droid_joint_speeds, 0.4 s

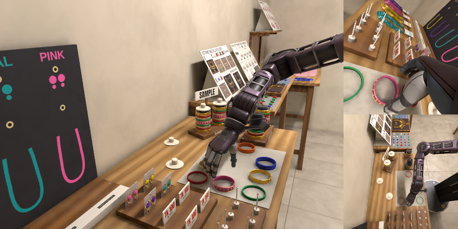R joints 69 29 -98 98 51 -41 28, 477 31 58, 0 0 -100, 57 82 0, 73, tips 12 -3 105, 18 83 105, 3 82 105, -11 82 102, -23 82 89. Torso joints 675. Base. Camera 388 688 454, 33 -89 -32, -94 -34 -4

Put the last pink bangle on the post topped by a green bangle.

[-0.12, -0.03, -0.02, -0.13, -0.09, 0.10, -0.03, 0.09, 0.000, 0.000, 0.000, 0.000, 0.000, 0.000, 0.000, 0.000, 0.000, 0.000, 0.000, 0.000, 0.000, 0.000, 0.000, 0.000, 0.000, 0.000, 0.000]
